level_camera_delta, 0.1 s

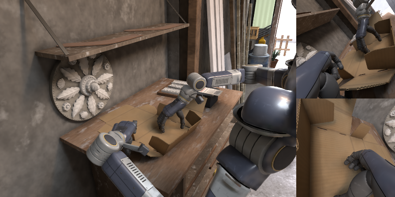R 79 543 825, -1 100 0, -98 -1 -21, 75, tips 15 0 124, 21 91 125, 4 88 124, -12 91 122, -28 93 108. L -84 478 653, 8 86 51, -23 51 -83, 30, tips 15 -16 107, 16 -78 108, 6 -44 74, -10 -40 66, -22 -39 60. Base. Camera 559, -2 42 91, 100 6 0

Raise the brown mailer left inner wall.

R504523501500500499497t501504501i500501500m500502501r500500500l500500500 L524478526501510494499t501500500i500500500m501500500r500500500l500500500 B500500500
